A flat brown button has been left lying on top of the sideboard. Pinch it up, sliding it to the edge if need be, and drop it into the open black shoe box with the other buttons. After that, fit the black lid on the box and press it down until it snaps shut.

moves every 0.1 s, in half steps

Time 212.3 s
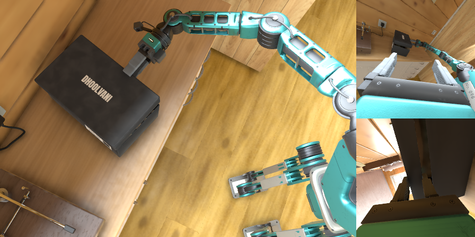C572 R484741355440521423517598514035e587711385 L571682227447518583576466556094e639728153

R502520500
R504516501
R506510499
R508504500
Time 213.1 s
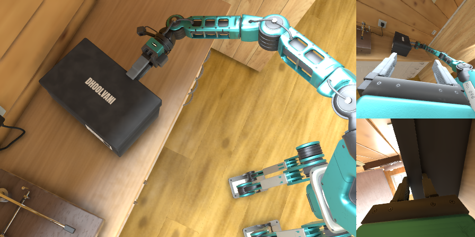C572 R486747356438518423513598513035e588713385 L571682227447518583576466556094e639728153

R502518502499500506500
R502518502497500506500
R502520500
R500520500499500504500
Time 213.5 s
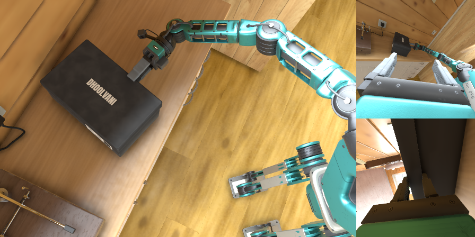C572 R486751356438515423510599511035e588717383 L571682227447518583576466556094e639728153

R498520498
R498518500
R500510500
R500502500
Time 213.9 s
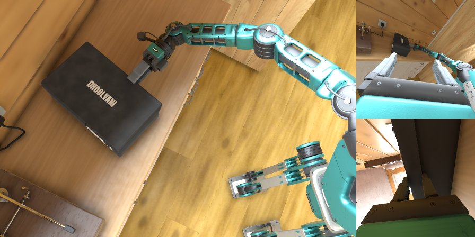C572 R486754356438514423509599511035e586719381 L571682227447518583576466556094e639728153

hold
hold
R500500500500500500523
hold
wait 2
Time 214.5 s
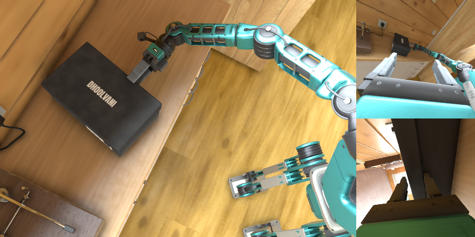C572 R486754356438515423509599512049e586719381 L571682227447518583576466556094e639728153

hold
hold
hold
hold
R505500507
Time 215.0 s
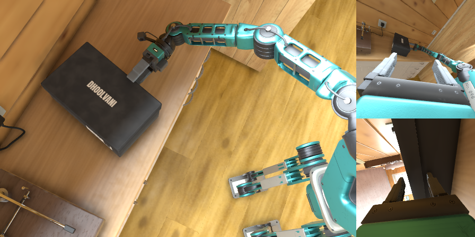C572 R486754356438514423509599511058e586719381 L571682227447518583576466556094e639728153

R513500517
R512486525503502496500
R499464524505506493500
R482440521509510487500
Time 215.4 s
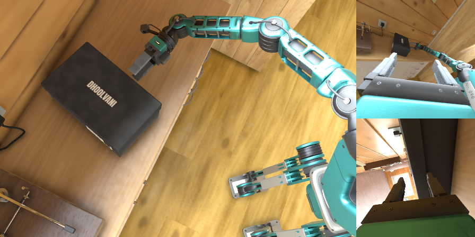C572 R487749361436519426513598514058e589715385 L571682227447518583576466556094e639728153

R467424514513514484500
R459428502516516481460
R457446490517518477460
R456472475517520477460
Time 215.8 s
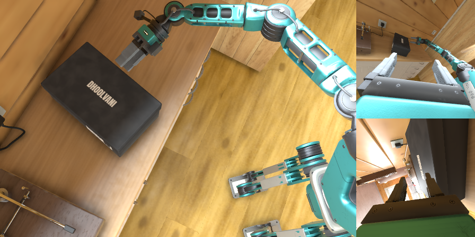C572 R477735360432538437530592523045e588704388 L571682227447518583576466556094e639728153

R458496464519520477460
R460510456519520477460
R462512454517520477500
R464514454517520477500
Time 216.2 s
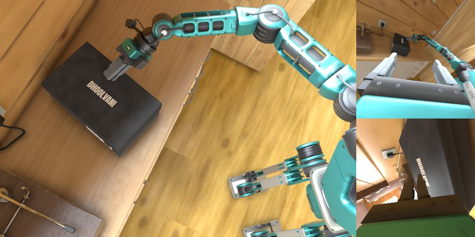C572 R469737350432557454550582529009e581700383 L571682227447518583576466556094e639728153

R464514454519520477500
R470522464516518481500
R478536476511512486500
R488542488506508491500
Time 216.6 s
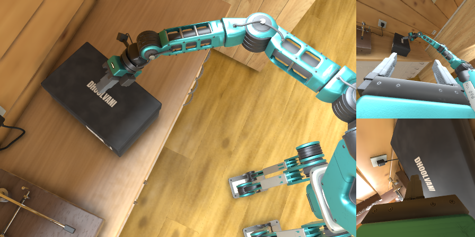C572 R463743343436570468563572531000e571697374 L571682227447518583576467556094e639728153

R495534495503504496500
R500520498
R500508498
R500502500
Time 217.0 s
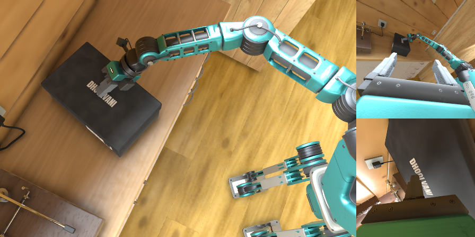C572 R463746343436571469564571531000e570699372 L571682227447518583576466556094e639728153

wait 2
R500506500
R500512500
R500516500
R502516500e498498500
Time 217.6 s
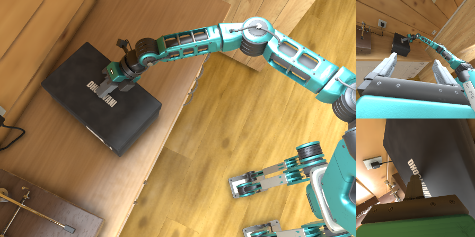C572 R462748343436570469563571531000e570700372 L571682227447518583576466556094e639728153

R502520500
R502524500
R502528500
R502530500
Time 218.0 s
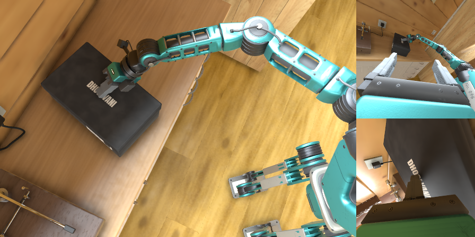C572 R462748343435569469562573530000e570699372 L571682227447518583576467556094e639728153

R502532502
hold
hold
R502536500
R502542500
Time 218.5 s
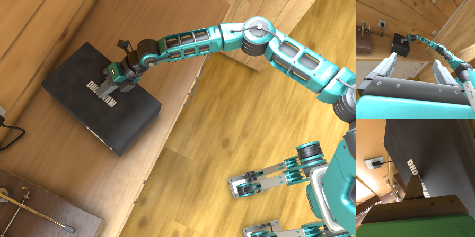C572 R462749343434568468561573530000e570700372 L571682227447518583576467556094e639728153

hold
hold
hold
R502526500
R502510500
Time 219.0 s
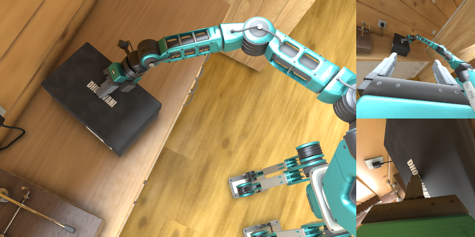C572 R462749343434568468562573530000e570700372 L571682227447518583576467556094e639728153

R502484500
R504456503503500494540
R517428507500500498540
R536422515500500500540
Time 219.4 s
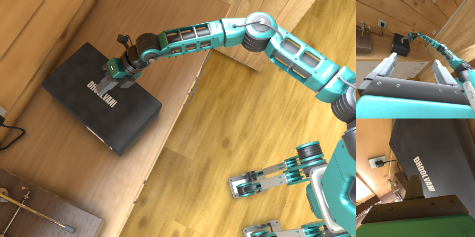C572 R464740343436571469564571531002e571695374 L571682227447518583576466556094e638728153

R550430526500500500540
R558442529500498500540
R554454527500498500540
R545464521500500500540
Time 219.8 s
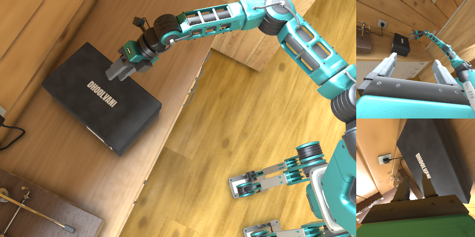C572 R476727349436571469563571531038e582691385 L571682227447518583576467556094e638728153

R530476514500500500540
R519486508500500500540
R507494503500500500538
hold
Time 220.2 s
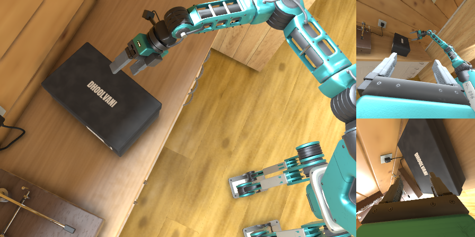C572 R481723351436571470563571531074e587690388 L571682227447518583576466556094e638728153

R500500500
hold
hold
hold
